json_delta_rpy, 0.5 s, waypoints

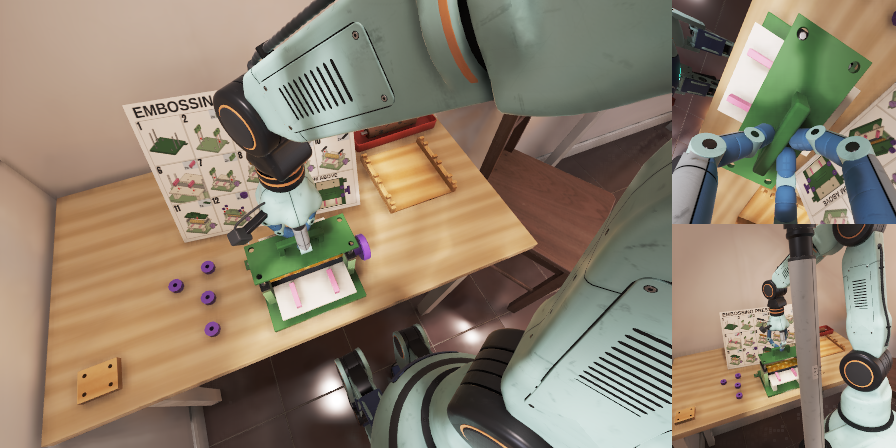R 292 152 176, -6 -2 -100, 100 0 -6, 13, tips 0 -18 146, 10 8 144, -10 8 144. Base. Head -22 60. Camera 39 186 641, 46 -19 -87, -37 -93 0

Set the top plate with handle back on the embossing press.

{"arm": {"position": {"x": -0.2, "y": 1.0, "z": -7.4}, "rotation": {"roll": -0.4, "pitch": -0.3, "yaw": -0.9}, "grip": 0.00, "thumb": {"thumb_x": 0.0, "thumb_y": 7.5, "thumb_z": -3.4}, "index": {"index_x": -3.3, "index_y": -4.5, "index_z": -2.3}, "middle": {"middle_x": 3.1, "middle_y": -4.2, "middle_z": -2.0}}, "base": {"forward": -0.1, "left": 0.0, "turn_left": 0.0}, "head": {"pan": 0.0, "tilt": -0.1}}
